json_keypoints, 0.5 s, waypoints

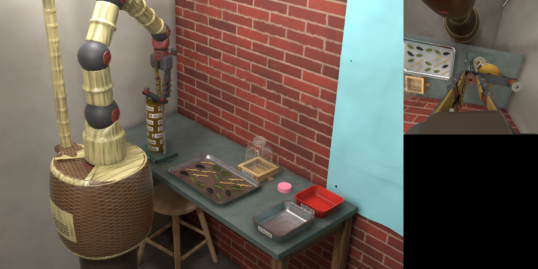R 465 181 1095, 0 1 -100, -16 99 0, 28. Base. Camera -989 -1631 2046, 61 65 -45, 73 -68 0
{"arm": {"points": [465.3, 180.5, 1215.2, 469.0, 157.5, 1095.1, 461.5, 204.7, 1095.4]}, "base": [0.0, 0.0, 0.000]}

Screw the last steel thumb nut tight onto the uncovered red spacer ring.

{"arm": {"points": [464.3, 180.3, 1215.6, 448.9, 165.9, 1095.5, 480.7, 194.9, 1095.6]}, "base": [-0.1, 0.1, 0.000]}
